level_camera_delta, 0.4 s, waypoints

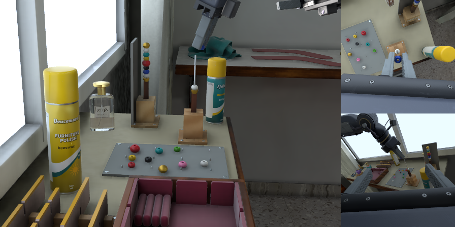R 316 65 1181, -85 7 -52, -48 28 83, 110. L 68 149 1023, -32 93 17, 46 0 89, 15. Camera 374, 1 29 96, 100 -2 0

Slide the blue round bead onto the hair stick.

R500500500500500500500 L494503502500500500485
